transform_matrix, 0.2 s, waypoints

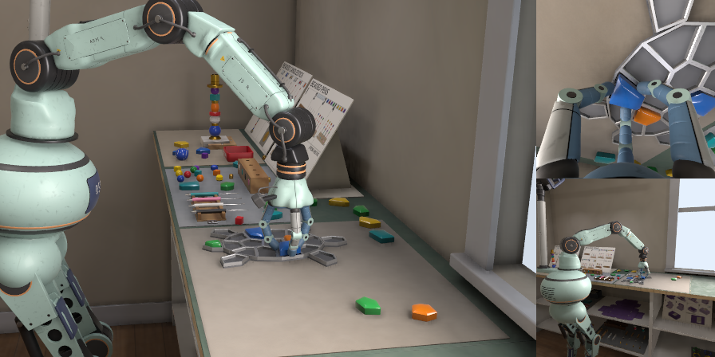R 516 -360 826, 0 1 -100, -10 100 1, 38, tips 0 -27 146, 24 13 146, -23 13 146. Base. Camera 278 -1790 1362, 13 96 -26, 99 -13 2
matrix: -0.995 -0.097 -0.005 0.516 -0.097 0.995 0.005 -0.360 0.004 0.006 -1.000 0.826; gripper: 0.038; thumb: 0.000 -0.027 0.146; index: 0.024 0.013 0.146; middle: -0.023 0.013 0.146
base: 0.000 0.000 0.000

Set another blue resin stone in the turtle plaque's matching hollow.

matrix: -0.994 -0.108 -0.011 0.516 -0.108 0.994 0.007 -0.360 0.010 0.008 -1.000 0.826; gripper: 0.043; thumb: 0.000 -0.029 0.146; index: 0.026 0.015 0.146; middle: -0.027 0.016 0.146
